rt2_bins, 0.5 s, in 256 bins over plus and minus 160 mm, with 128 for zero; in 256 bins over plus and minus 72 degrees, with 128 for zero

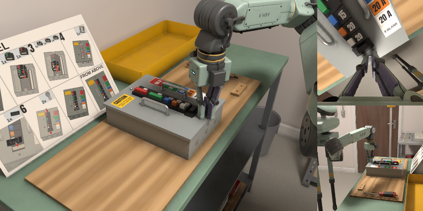R 513 6 105, 0 0 -100, -63 -78 0, 8. Base. Camera 300 608 548, 42 -71 -56, -86 -50 0

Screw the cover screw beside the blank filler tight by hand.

0 128 127 128 129 128 146 228 128 128 128
